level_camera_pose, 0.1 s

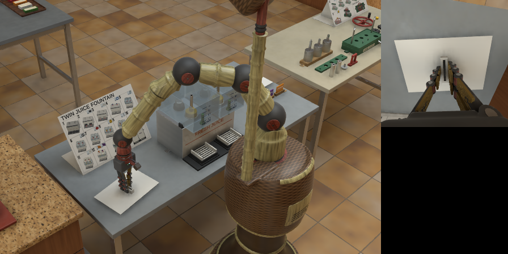R -275 1582 1630, -1 100 0, -62 -1 -79, 18. Base. Camera 1616, 1 61 79, 100 -1 0
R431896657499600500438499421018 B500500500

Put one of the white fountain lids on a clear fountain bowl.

R431894657499600500438499421010
